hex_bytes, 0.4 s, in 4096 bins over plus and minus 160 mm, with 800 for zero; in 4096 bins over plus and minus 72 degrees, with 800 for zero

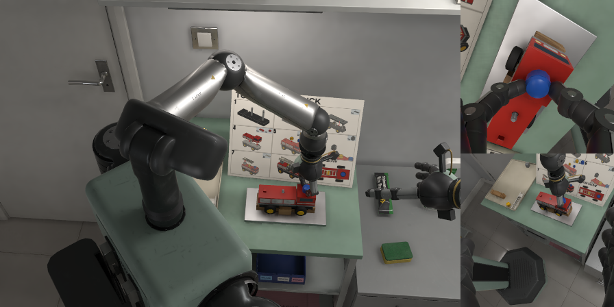R 337 932 679, -51 61 60, 85 24 47, 126, tips 0 -75 145, 23 74 147, 0 74 147, -23 74 147. L 195 1328 963, -1 100 1, 32 1 -95, 19, tips 0 20 144, 23 -86 142, 0 -17 146, -23 -86 142. Base. Camera 1443, -2 77 64, 100 3 0

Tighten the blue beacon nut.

8008008008008008000008008008008008008008008008008008008008067FC7FF8017FB804D2F80092A87D80080080080063A8E8800800800800800800
